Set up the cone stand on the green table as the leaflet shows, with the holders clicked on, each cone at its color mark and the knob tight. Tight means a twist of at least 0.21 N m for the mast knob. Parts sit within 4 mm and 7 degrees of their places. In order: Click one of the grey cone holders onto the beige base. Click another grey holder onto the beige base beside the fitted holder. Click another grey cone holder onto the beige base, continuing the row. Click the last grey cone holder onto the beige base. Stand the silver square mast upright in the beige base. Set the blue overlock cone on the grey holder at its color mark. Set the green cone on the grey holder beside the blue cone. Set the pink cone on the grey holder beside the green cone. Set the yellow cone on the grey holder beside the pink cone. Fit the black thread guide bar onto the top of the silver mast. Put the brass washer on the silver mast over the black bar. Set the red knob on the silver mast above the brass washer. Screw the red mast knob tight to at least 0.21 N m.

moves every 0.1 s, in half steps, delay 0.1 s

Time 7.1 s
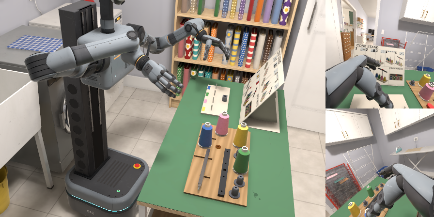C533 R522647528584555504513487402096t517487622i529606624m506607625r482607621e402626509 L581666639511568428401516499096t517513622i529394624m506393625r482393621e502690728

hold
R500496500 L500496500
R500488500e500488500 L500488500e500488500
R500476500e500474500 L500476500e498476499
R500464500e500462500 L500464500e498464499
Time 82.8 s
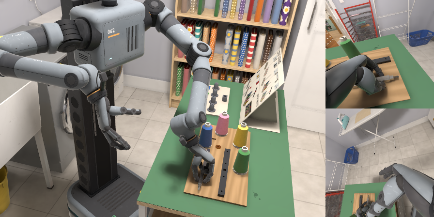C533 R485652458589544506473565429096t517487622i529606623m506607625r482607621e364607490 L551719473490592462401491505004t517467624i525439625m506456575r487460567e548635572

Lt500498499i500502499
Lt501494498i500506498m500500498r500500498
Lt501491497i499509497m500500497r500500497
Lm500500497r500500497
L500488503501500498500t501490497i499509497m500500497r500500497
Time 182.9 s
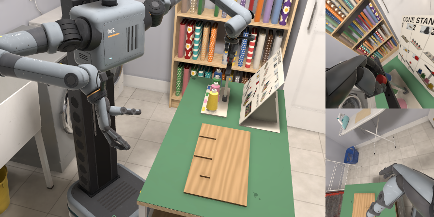C533 R485652458589544506473565429096t517487622i529606623m506607625r482607621e364606490 L597661626495600499477498403023t517472623i525433624m506433624r486457557e542582667

L503498500t501490498i500505499m500506498
hold
L500500500i500505499
L500502500
L499504502
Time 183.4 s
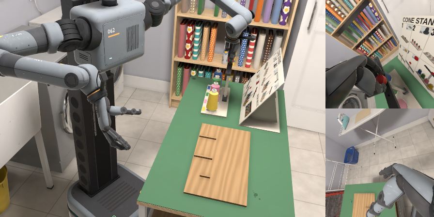C533 R485652458589544506473565429096t517487622i529606623m506607625r482607621e364606490 L597661626495600499477498403024t517473623i525433625m506433624r486457557e542582667

hold
L502504501t501487497m500507498
Lt501486496i500506498
L503500500t502484495i500507498m500508497
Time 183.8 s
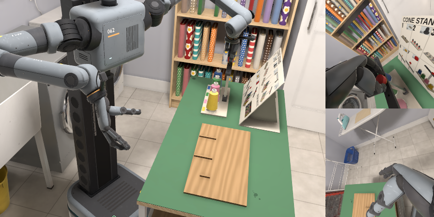C533 R484652458589544506473565429096t517487622i529606623m506607625r482607621e364606490 L597661626495600499477498403023t517473623i525433625m506433624r486457557e543582667

L503500500i500507498
L503500500t501487496i500506498
L502496497t501490498i500505499m500506498
L501498498
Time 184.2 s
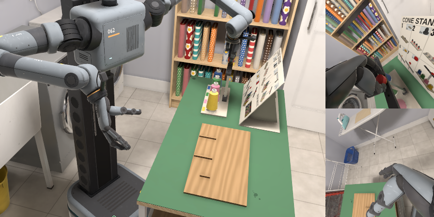C533 R485652458589544506473565429096t517487622i529606623m506607625r482607621e364606490 L598661626495600499477498403023t517473623i525433624m506433624r486457557e543582667

L500500500t501489497i500505499
L499502502t501486497i500506499m500507498
L499504502t501489497i500504499m500506498
L500506500
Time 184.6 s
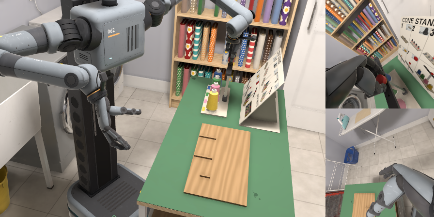C533 R485652458589544506473565429096t517487622i529606623m506607625r482607621e364606490 L598661626495600499477498403023t517473623i525433624m506433624r486457557e543582666

L500506500t501488497i500505499
L500502500t501486496i500506498m500507497
L501500498t501484495i500507498m500508497
Li500507498
L501502498t501489497i500504499m500506498
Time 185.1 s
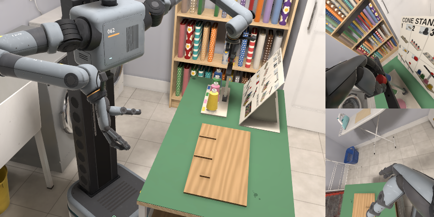C533 R485652458589544506473565429096t517487622i529606623m506607625r482607621e364606490 L598661625495600499477498403023t517472623i525433624m506433624r486457557e543583666

Lt501490498i500504499m500506499
L500504500t501489497i500505499
Li500504499
Lt501487497i500505499m500506498
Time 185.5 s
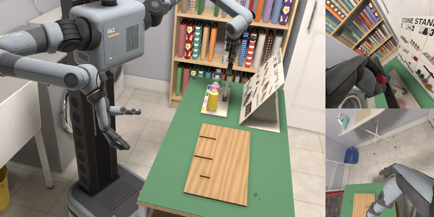C533 R484652458589544506473565429096t517487622i529606623m506607625r482607621e364606490 L598661625495600499477498403023t517473623i525433624m506433624r486457557e543583666

L501502498t501486497i500506499m500507498
Lt501484496i500507498m500508497
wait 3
L500504500
L498502499
L500500497
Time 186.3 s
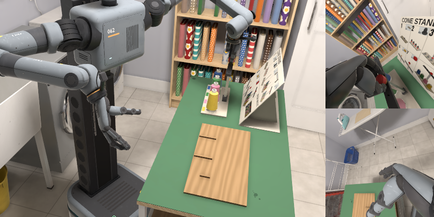C533 R484652458589544506473565429096t517487622i529606623m506607625r482607621e364606490 L598661625495600499477498403023t517473623i525434624m506433624r486457557e544583666

hold
L502502501t501489497i500504499m500506498
L500504500
L500504500
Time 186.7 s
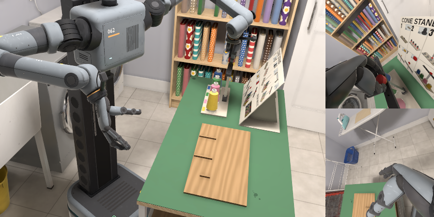C533 R485652458589544506473565429096t517487622i529606623m506607625r482607621e364606490 L598661625495600499477498403023t517473623i525433624m506433624r486457557e544583666

L500504500t502486496i500505499m500507498
L498504499t502484496i500506499
L498502499i500507499m500508498
hold
Li500507498
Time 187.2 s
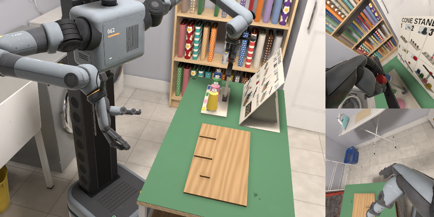C533 R485652458589544506473565429096t517487622i529606623m506607625r482607621e364606490 L598661625495600499477498403023t517473623i525434624m506433624r486457557e544583666

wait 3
L500500497
L497500498
L497500498t501486497i500505499m500507498
L497498498t501489497i500504499m500506498
L496498499i500504499
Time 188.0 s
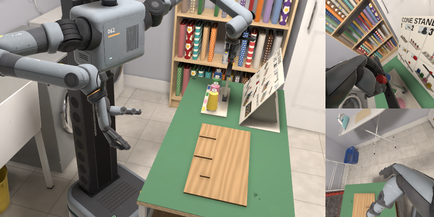C533 R485652458589544506473565429096t517487622i529606623m506607625r482607621e364606490 L597661624495600499477498403023t517473623i525433624m506433624r486457557e544583666

Li500504499
L500502500i500504499
hold
L500504500
Lt501488497
L502504501t501487497i500505499
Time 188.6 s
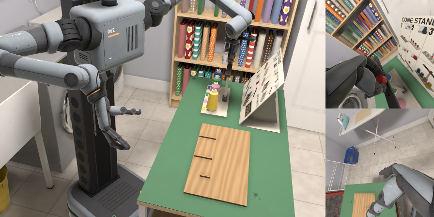C533 R484652458589544506473565429096t517487622i529606623m506607625r482607621e364606490 L597661624495600499477498403023t517473623i525433624m506433624r486457557e544583666

L502502501t501485496i500506499m500507498
Lt501484495m500508497
Li500507498
Li500507498
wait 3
L500504500
L500506500497498500500
L500500500500500500500
hold
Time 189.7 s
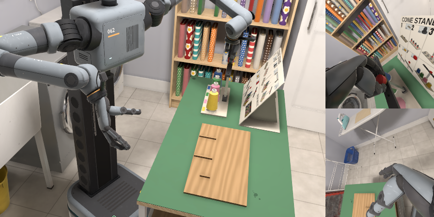C533 R484652458589544506473565429096t517487622i529606623m506607625r482607621e364606490 L597661624495600499477498403023t517473623i525434624m506434624r486457557e544583666

hold
hold
hold
hold
L500500500500506500500t502484496i500505499m500507498
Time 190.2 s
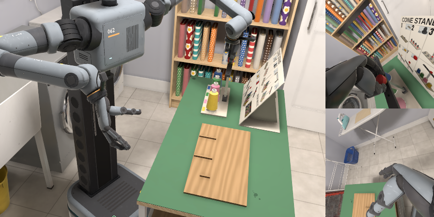C533 R485652458589544506473565429096t517487622i529606623m506607625r482607621e364606490 L597661624495600499477498403023t517473623i525434624m506434624r486457557e544583666

L500500503497536500500t501489498i500503500m500505499
L500500503494570501500
L498500503494586501500t500488497i500505499
L496500505493590499500t501486496i500506498m500507498
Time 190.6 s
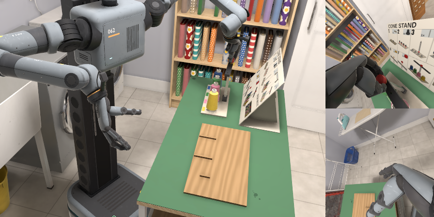C533 R485652458589544506473565429096t517487622i529606623m506607625r482607621e364606490 L598661625495600499445497417024t517473623i525433625m506433624r486457557e538580669

L498500503493592499500t501485495i500507498
L499502502493590499500t501484495i500507498m500508497e420474523
L498502499494588501500i500507498
L497502498494584501500t500487497i500505499m500506499
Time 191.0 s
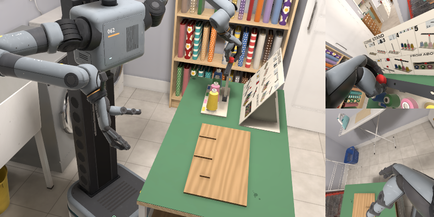C533 R485652458589544506473565429096t517487622i529606623m506607625r482607621e364606490 L597661625495600500405495470023t518473623i525433624m506434624r486457557e522572675

L497500500497562495500t500495499i500502500m500502500
L499500502499534489500t500501500i500499500m500499500
L500502500499514492500i500499500m500499500
Lt500501500i500498500m500498500
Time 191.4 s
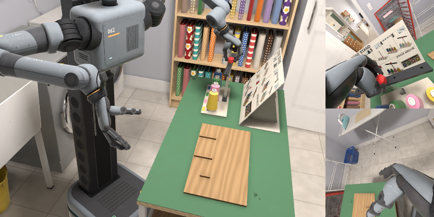C533 R485652458589544506473565429096t517487622i529606623m506607625r482607621e364606490 L597661625500600501400500508026t518474623i525432624m506432624r486457557e513570676

Lt500502500i500498500m500498500
Lt500506500i500495500m500495500r500501501
Lt499508500i501494500m500493500r500501505
L500500500499484502500t499506500r500503507e505516507
